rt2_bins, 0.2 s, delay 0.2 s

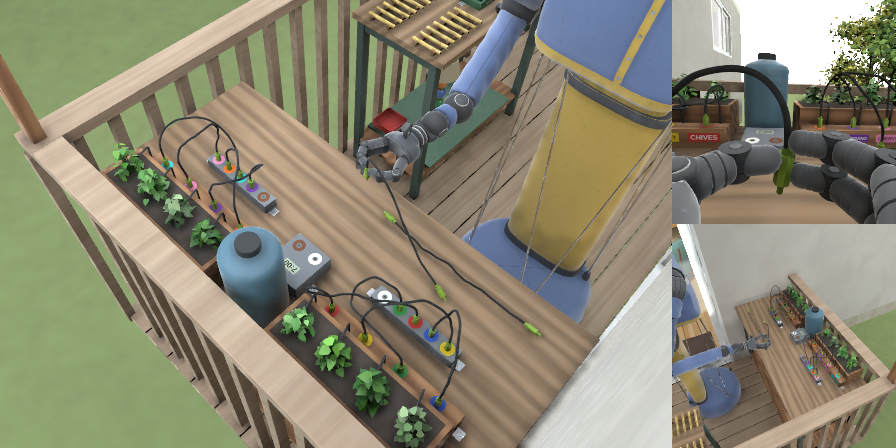R 579 -341 967, 100 -8 -2, -8 -100 -2, 5, tips 0 -14 157, 15 13 159, -15 15 160. Base. Camera 1377 342 2195, -41 -41 -81, -70 71 0

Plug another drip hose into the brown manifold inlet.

0 143 90 128 128 128 115 255 128 128 128 128 128 128 128 128 128 128 128 128
